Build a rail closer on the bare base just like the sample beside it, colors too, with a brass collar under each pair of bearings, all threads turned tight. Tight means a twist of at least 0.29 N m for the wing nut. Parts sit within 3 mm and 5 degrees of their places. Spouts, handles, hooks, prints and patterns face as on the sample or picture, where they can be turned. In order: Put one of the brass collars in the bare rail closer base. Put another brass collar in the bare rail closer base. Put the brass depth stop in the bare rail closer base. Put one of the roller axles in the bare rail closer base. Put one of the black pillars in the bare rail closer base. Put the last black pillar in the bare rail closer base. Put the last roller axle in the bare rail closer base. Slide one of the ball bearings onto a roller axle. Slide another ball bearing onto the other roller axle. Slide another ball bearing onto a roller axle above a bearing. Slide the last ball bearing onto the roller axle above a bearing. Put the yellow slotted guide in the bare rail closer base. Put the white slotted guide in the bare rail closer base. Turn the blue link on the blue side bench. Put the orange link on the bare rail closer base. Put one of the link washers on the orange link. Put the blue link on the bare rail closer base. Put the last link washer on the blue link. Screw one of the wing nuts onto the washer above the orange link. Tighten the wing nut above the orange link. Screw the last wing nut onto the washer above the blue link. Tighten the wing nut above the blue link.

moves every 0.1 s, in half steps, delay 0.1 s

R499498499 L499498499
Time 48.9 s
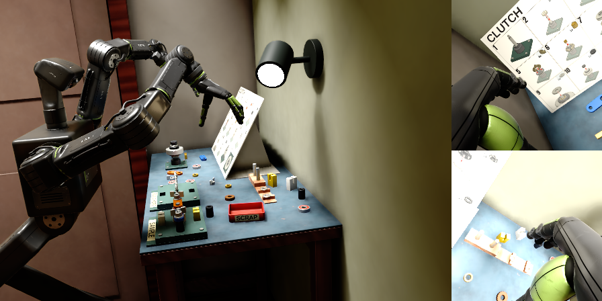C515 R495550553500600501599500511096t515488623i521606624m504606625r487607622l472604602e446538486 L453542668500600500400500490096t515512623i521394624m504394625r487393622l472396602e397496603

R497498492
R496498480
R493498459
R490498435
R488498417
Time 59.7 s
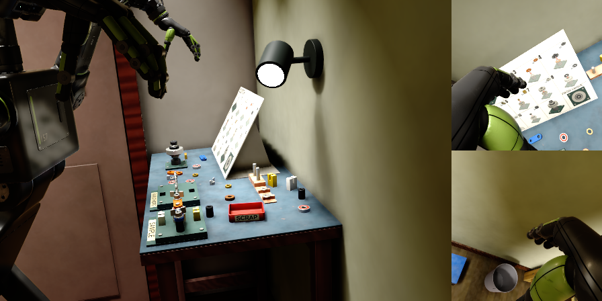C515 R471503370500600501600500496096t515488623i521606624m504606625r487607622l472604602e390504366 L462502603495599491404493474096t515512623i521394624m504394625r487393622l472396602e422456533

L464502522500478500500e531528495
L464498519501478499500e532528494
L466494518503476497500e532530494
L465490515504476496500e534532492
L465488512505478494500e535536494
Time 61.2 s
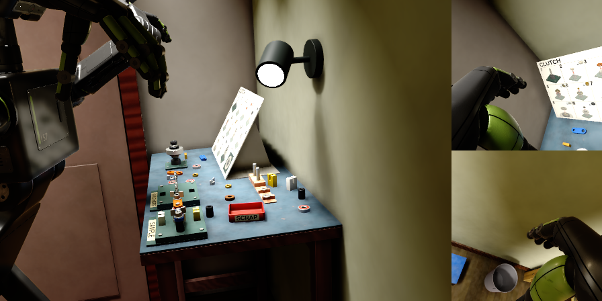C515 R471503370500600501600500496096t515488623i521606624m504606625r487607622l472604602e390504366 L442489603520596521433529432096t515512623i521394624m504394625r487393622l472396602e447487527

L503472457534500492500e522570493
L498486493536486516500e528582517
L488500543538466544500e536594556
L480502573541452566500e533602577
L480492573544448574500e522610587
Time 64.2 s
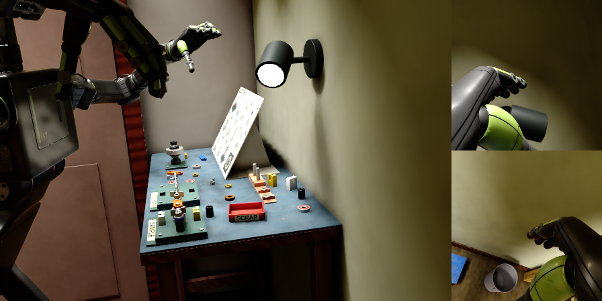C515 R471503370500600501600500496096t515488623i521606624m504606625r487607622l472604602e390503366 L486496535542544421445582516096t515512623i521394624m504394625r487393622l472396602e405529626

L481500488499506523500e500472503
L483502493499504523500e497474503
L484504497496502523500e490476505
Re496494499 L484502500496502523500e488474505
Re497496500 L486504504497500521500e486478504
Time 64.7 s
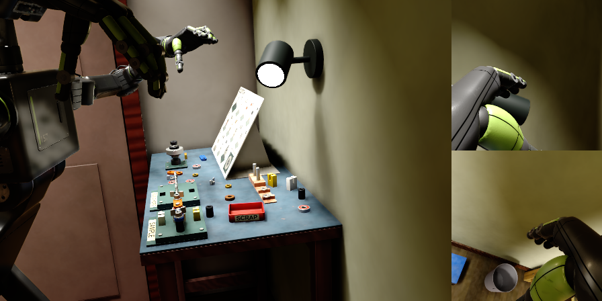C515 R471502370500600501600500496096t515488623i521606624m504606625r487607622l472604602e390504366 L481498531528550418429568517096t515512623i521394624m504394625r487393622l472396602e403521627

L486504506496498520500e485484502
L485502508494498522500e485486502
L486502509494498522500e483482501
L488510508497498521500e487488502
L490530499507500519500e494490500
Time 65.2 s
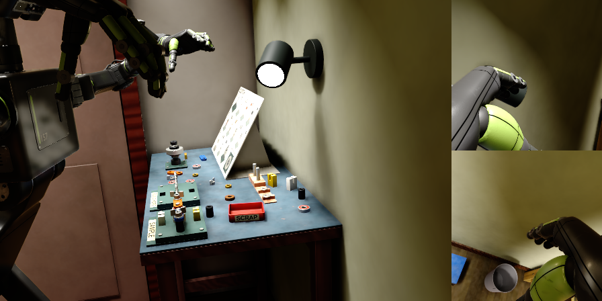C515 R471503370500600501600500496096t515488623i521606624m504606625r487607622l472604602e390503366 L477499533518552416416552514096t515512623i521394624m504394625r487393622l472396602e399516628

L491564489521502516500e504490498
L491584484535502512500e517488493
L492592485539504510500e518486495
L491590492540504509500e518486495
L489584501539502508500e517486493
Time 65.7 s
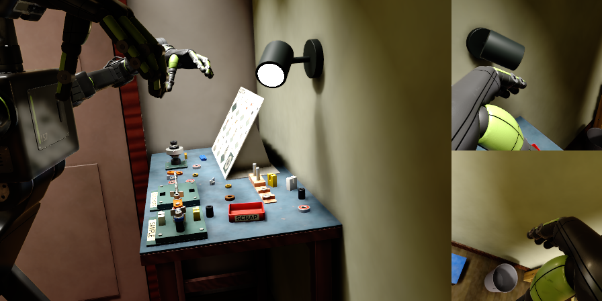C515 R471503370500600501600500496096t515488623i521606624m504606625r487607622l472604602e390503366 L475518530508570429410535524096t515512623i521394624m504394625r487393622l472396602e401513627

L488576508537502506500e514484494
L489568512534502506500e512484495
L490562515533500505500e514484494
L490554518531500504500e512488495
L490548520530500502500e511486494
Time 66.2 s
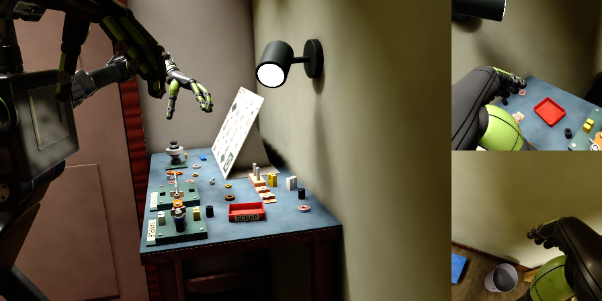C515 R471503370500600501600500496096t515488623i521606624m504606625r487607622l472604602e390503366 L472540533502590457408519535096t515512623i521394624m504394625r487393622l472396602e405509625

L491544522527500503500e510490495
L491538522524500503500e508486494
L491534522523500501500e507486495
L491528522521500500500e505490497
L493524520518500500500e505492497
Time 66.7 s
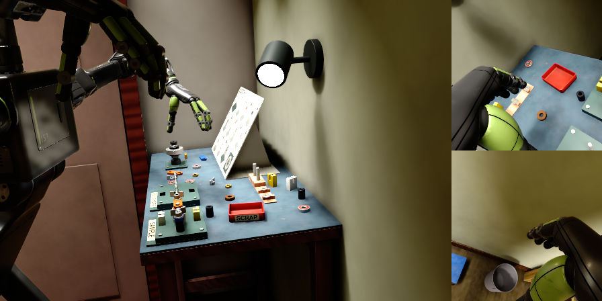C515 R471503370500600501600500496096t515488623i521606624m504606625r487607622l472604602e390503366 L470552539500598480408508538096t515512623i521394624m504394625r487393622l472396602e407506624

L494520519516500500500e504490496
L495516517516500500500e505492497
L495512517513500501500e503492497
L495510514510498501500e501492499
L496506510507498498500e501494499
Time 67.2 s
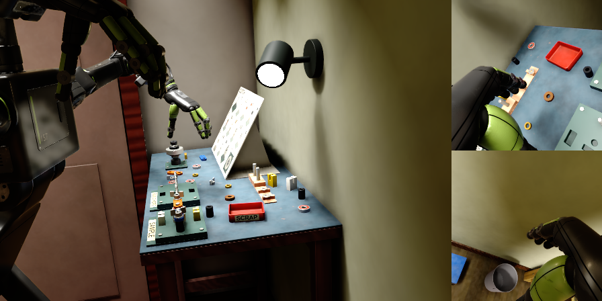C515 R471503370500600501600500496096t515488623i521606624m504606625r487607622l472604602e390503366 L469558545500600496408501539096t515512623i521394624m504394625r487393622l472396602e408504623

L496504507506500500500
L498502506
hold
hold
hold
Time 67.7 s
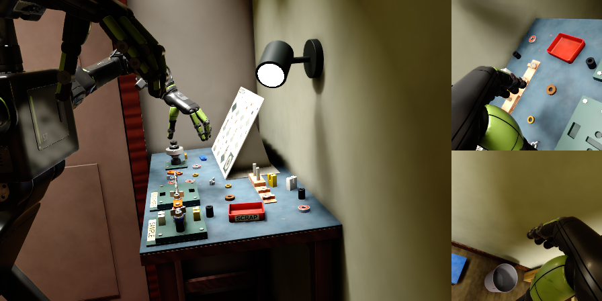C515 R471503370500600501600500496096t515488623i521606624m504606625r487607622l472604602e390503366 L469559547500600500408500538096t515512623i521394624m504394625r487393622l472396602e408503623

hold
hold
L497496503
hold
L496498502
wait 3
Li499500500m500510500r500504501
Li497500500m500534493r500524499l501512505
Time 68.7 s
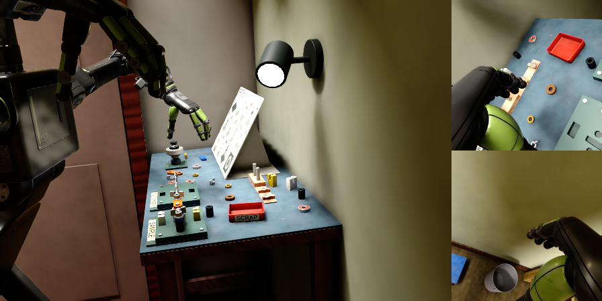C515 R471503370500600501600500496096t515488623i521606624m504606625r487607622l472604602e390503366 L469559547500600500408500538096t515512623i521394624m504394625r487393622l472396602e408503623

Li495500500m501555471r501558481l505543504
Li495500500m502549457r502559455l507562480
Lm502526462r503537450l505549456
Lm501507480l503522458
Lm500502493r501501489l501502478
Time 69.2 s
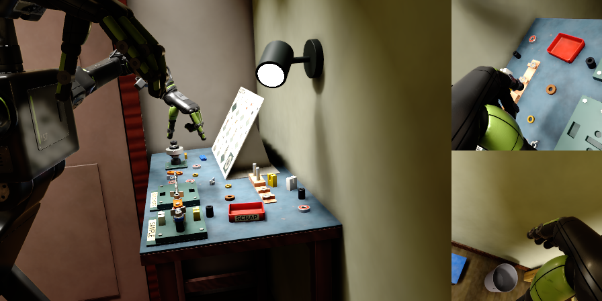C515 R471503370500600501600500496096t515488623i521606624m504606625r487607622l472604602e390503366 L469559547500600500408500538072t515512623i515395624m506455585r489459581l478459585e408503623

Lm500500495l500499492
Lm500500496r500500498
Lr500499496l500499497
hold
Lr500500498
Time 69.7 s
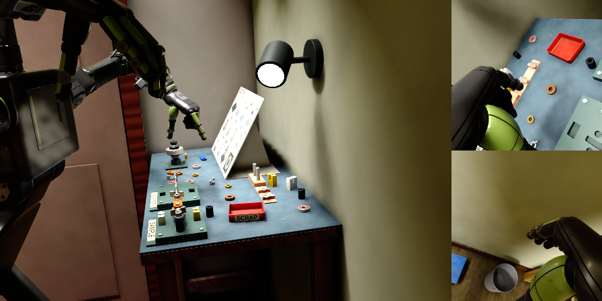C515 R471503370500600501600500496096t515488623i521606624m504606625r487607622l472604602e390503366 L469559547500600500408500538072t515512623i515395624m506456575r490460568l478461560e408503623

hold
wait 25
L500494503
L504492504t500495502i500510502
L513502509t500488501i500518498
L525520514i500516497e507516501
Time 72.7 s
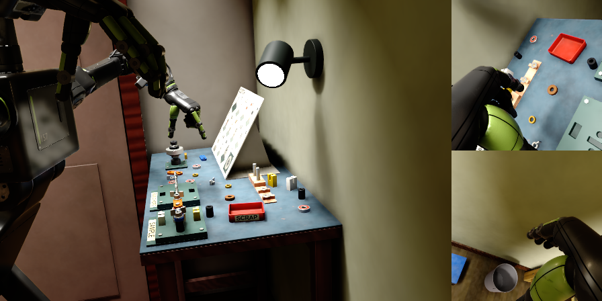C515 R471503370500600501600500496096t515488623i521606624m504606625r487607622l472604602e390503366 L470558547500600500408500538066t515509624i515401625m506456575r490460566l479461559e408503623

L537548522t500489499i500513488
L548570527t500490494i501512485
L554582529501502499500t500488487i501510488
L554586529t500489484i501509494e527532494
L553586531499502499500t501489488i501507499
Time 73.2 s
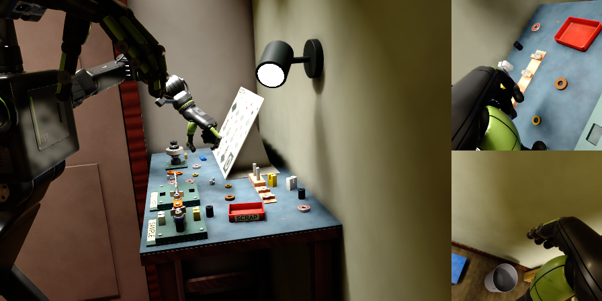C515 R471503370500600501600500496096t515488623i521606624m504606625r487607622l472604602e390503366 L482575553499600501408499539034t516489616i516424608m506456575r490460566l479461559e413508622

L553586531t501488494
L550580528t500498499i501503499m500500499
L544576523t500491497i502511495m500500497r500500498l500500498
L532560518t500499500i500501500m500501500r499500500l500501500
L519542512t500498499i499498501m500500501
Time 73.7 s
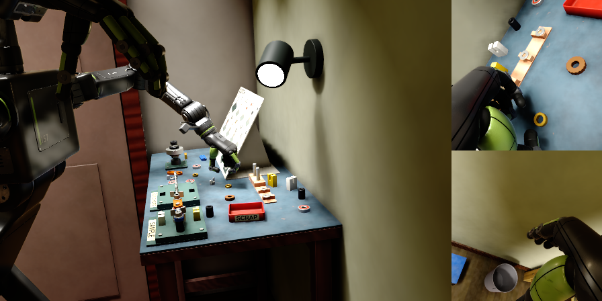C515 R471503370500600501600500496096t515488623i521606624m504606625r487607622l472604602e390503366 L496598560499600500408499540015t516476606i518436605m506456573r490460565l479461558e422516617

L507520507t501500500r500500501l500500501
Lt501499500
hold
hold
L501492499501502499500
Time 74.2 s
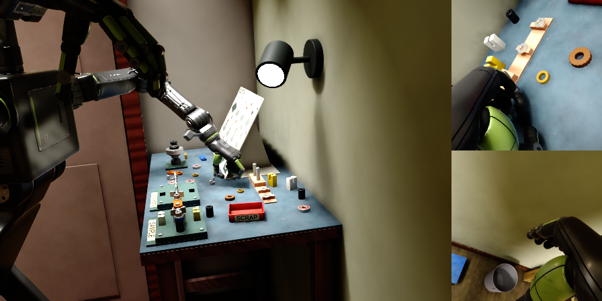C515 R471503370500600501600500496096t515488623i521606624m504606625r487607622l472604602e390504366 L498602561500600500408500540016t517475606i517431607m506456574r490460566l478461559e425518616

L505486494500504500500
L513484482500508500500
L522488469500512500500
L531496458499518499500
L535504454499520499500
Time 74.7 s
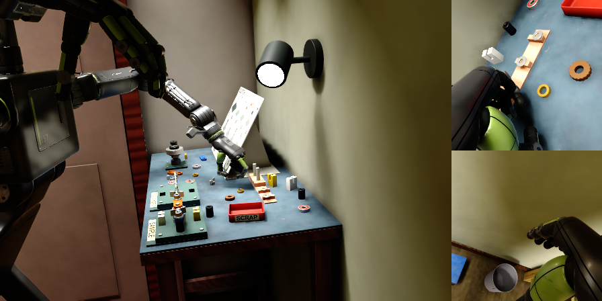C515 R471503370500600501600500496096t515488623i521606624m504606625r487607622l472604602e390503366 L502599556500600500412500547016t517475606i517431607m506456574r490460566l478461559e428517613

L528512463500516500500
L518512473500510500500
L508506488
hold
hold
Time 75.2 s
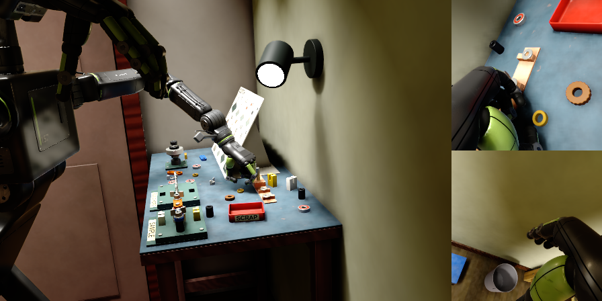C515 R471503370500600501600500496096t515488623i521606624m504606625r487607622l472604602e390504366 L508602548500600500417500556016t517475606i517431607m506456574r490460566l478461559e436518606

hold
hold
L499502499
L497504497
L494506498
L494508498
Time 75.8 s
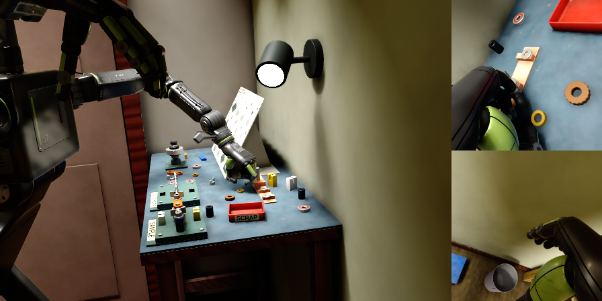C515 R471503370500600501600500496096t515488623i521606624m504606625r487607622l472604602e390504366 L508603548500600500417501555016t517475606i517431607m506456574r490460566l478461559e437518606

L496510499
L497510497
L497510497
L497508500
L499508501
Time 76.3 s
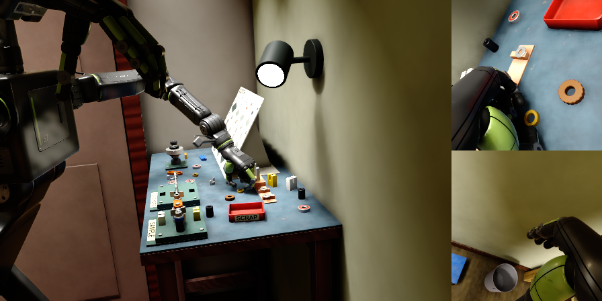C515 R471503370500600501600500496096t515488623i521606624m504606625r487607622l472604602e390504366 L507606547500600500417500556016t517475606i517431607m506456574r490460566l478461559e437520605

L499506501
L497506500
hold
L497504503
L497504503
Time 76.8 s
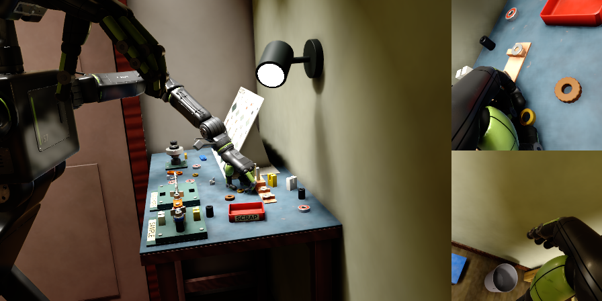C515 R471503370500600501600500496096t515488623i521606624m504606625r487607622l472604602e390504366 L507608547500600500417501556016t517475606i517431607m506456574r490460566l478461559e438521604

L499504501
L499504501
L499506501
L499498501i500499501
hold
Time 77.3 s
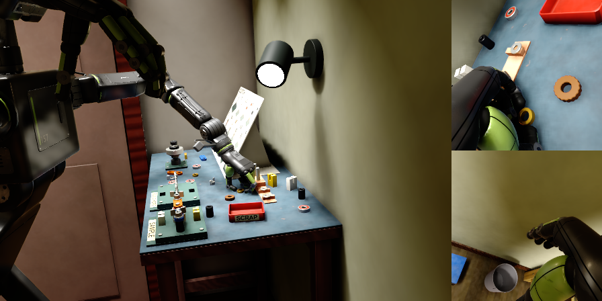C515 R471503370500600501600500496096t515488623i521606624m504606625r487607622l472604602e390503366 L507609547501600500417501556016t517475606i517432607m506456574r490460566l478461559e438522604

Li500498501
hold
Li499498501
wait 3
L497498503t500495500i500504501
hold
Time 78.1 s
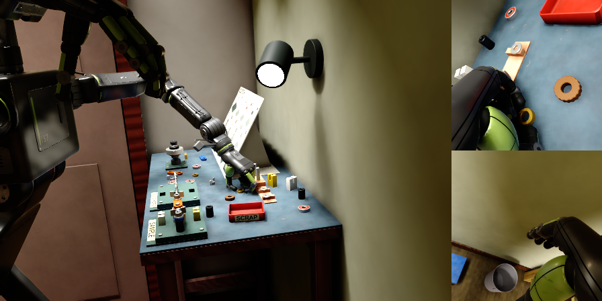C515 R471503370500600501600500496096t515488623i521606624m504606625r487607622l472604602e390503366 L507609547501600500417501556017t517475606i517431607m506456574r490460566l478461559e438522604

Li501505500
Lt500498500i501506500
hold
L499500501t500503500i500501500
L499502501t500501499i500501499m500500498r500500498l501500499
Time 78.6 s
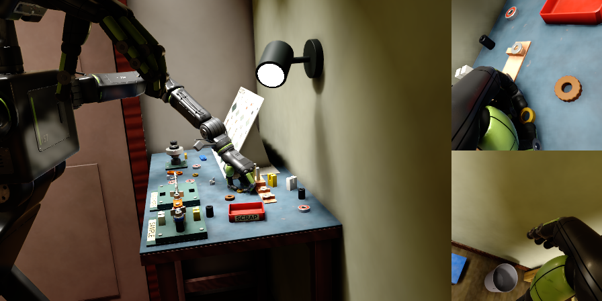C515 R471503370500600501600500496096t515488623i521606624m504606625r487607622l472604602e390504366 L507608547501600500417501556009t517471607i518437608m506456574r490460566l478461559e438522604

Li500500499m500500497l501500498
L499502501t500497499i500502499m500500497r500500497l500500497
Li500502500m500500497
L497502503r500499498
hold
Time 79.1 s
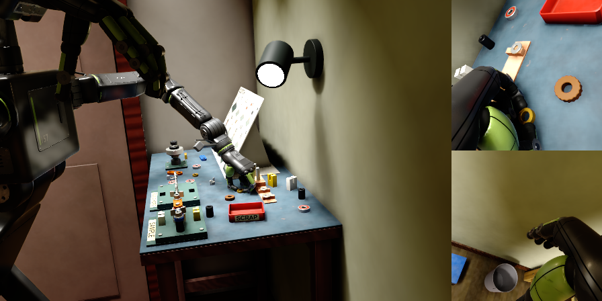C515 R471503370500600501600500496096t515488623i521606624m504606625r487607622l472604602e390504366 L507609547501600500417501556009t517471606i518438607m506456571r490460563l478461557e438522604

Ll501499499
L497504503
hold
hold
R498498506 L495492503
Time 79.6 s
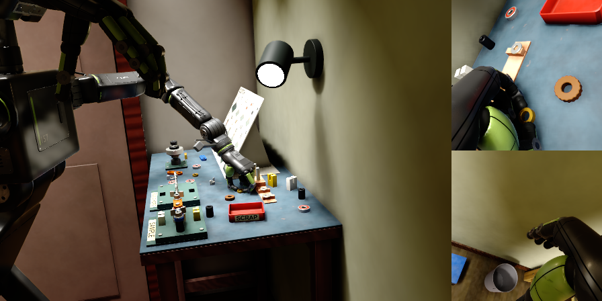C515 R471503370500600501600500496096t515488623i521606624m504606625r487607622l472604602e390503366 L507609547501600499417501556008t517470606i518438607m506456570r490459562l479460556e438522604

L487484502500502500500
L475472502
R496496502 L455462500500502500500
L432454501500504500500
L414454501
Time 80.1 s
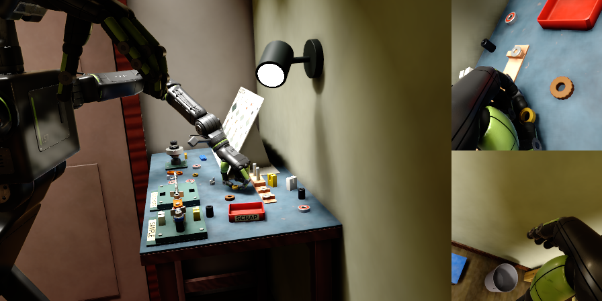C515 R471503370500600501600500496096t515488623i521606624m504606625r487607622l472604602e390504366 L502604547501600500418501557008t517470606i518437608m506456570r490459562l479460555e434519609

L405456501500504500500
L402458502499506501500e436488542
L401458500499506501500e436488536
L402460499500506503500
L406468500
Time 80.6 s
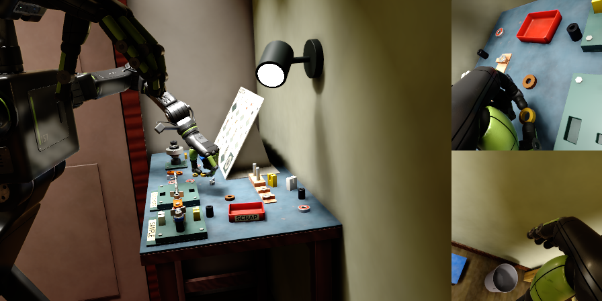C515 R471503370500600501600500496096t515488623i521606624m504606625r487607622l472604602e390503366 L477592547501600499420501560008t517470606i518437608m506456570r490459562l479460555e416516621

L416478501500504500500
L436502502500504500500
L456528501
L476550500500502503500
L492560503
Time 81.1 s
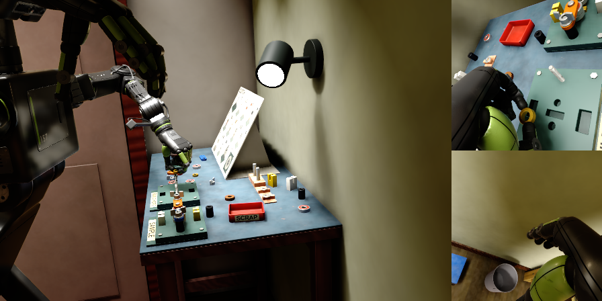C515 R471503370500600501600500496096t515488623i521606624m504606625r487607622l472604602e390503366 L458590548501600500422501563008t517470606i518437608m506456570r490459562l479460555e403519627

L499552501
L499538501
L499520501
L497504500
hold
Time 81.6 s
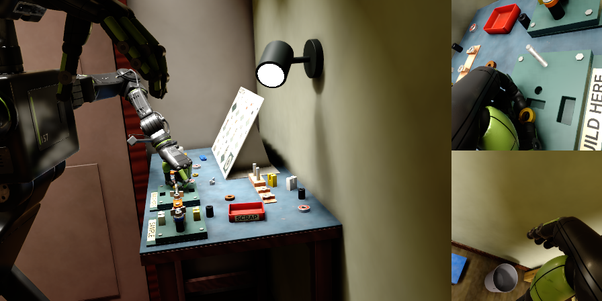C515 R471503370500600501600500496096t515488623i521606624m504606625r487607622l472604602e390503366 L457603548499600500422500563008t517470606i518437608m506456570r490459562l479460555e406523626

hold
hold
hold
L501500501
L501502501
L499504501
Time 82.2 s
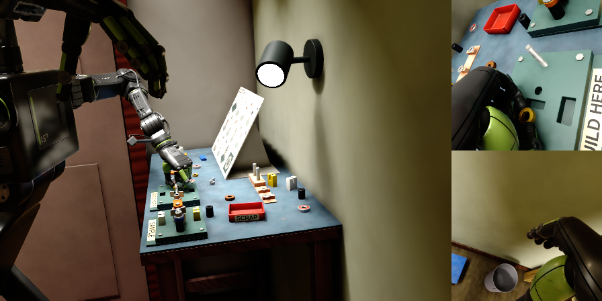C515 R471503370500600501600500496096t515488623i521606624m504606625r487607622l472604602e390503366 L457603548500600500422500563008t517470606i518437608m506456570r490459562l479460555e406523625

hold
hold
L499500501
hold
Lt501500500
L497498500t501500500i500501500
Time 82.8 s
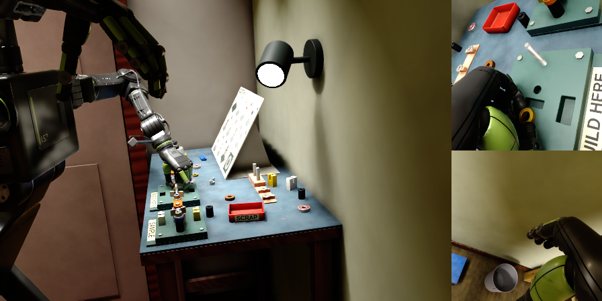C515 R471503370500600501600500496096t515488623i521606624m504606625r487607622l472604602e390503366 L457604548500600500422500563008t517470606i518437608m506456570r490459562l479460555e407523625

Lt500501500i500499500
Lt499503501i500497500
Lt499504500i500496500
hold
Lt500501500i500497500m500500502r500500502l500500502
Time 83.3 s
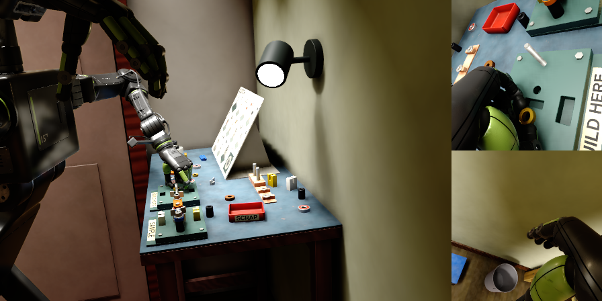C515 R471503370500600501600500496096t515488623i521606624m504606625r487607622l472604602e390503366 L457603548500600500422500563013t517473607i518434608m506456570r490459562l479460555e407523625

Lm500500503l500501502
L499496501m500500504l500501503
L499490501r500500502
L499480501t499501500
L499464501l500500501
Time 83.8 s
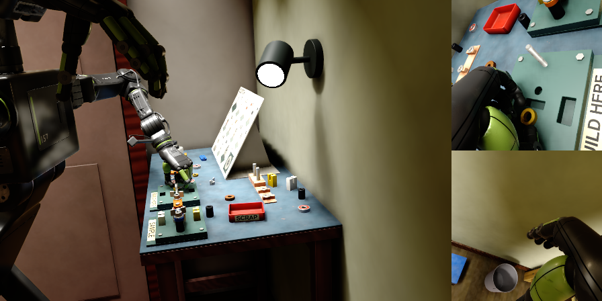C515 R471503370500600501600500496096t515488623i521606624m504606625r487607622l472604602e390503366 L457602548500600500422500563015t517474607i518432608m506456574r490459565l479461559e407523625

L499452501t500501500
L499448510500504500500r500501501
L503452521500510500500
L507468538500518500500
L510488555499526501500
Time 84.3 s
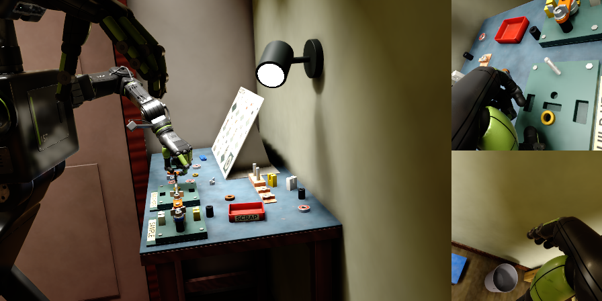C515 R471503370500600501600500496096t515488623i521606624m504606625r487607622l472604602e390503366 L458590551500600500426500567016t517475607i518431608m506456574r490460566l479461559e400520628

L514506569499532501500
L517516574500538500500
L518522580500540500500
L518524583499542499500
L519524584499542499500
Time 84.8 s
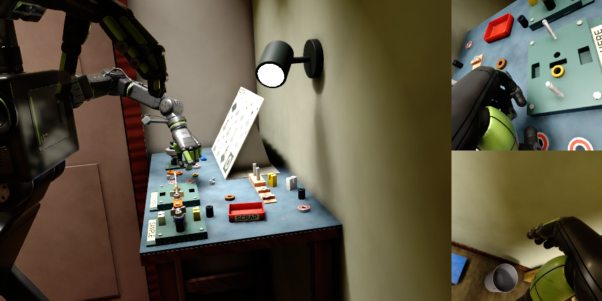C515 R471503370500600501600500496096t515488623i521606624m504606625r487607622l472604602e390503366 L463594571499600500450500587016t517475607i518431608m506456574r490460566l479461559e392521629

L518524583500542500500
L517522577500540500500
L515522567499534499500
L512522550499526499500
L508518534501518499500
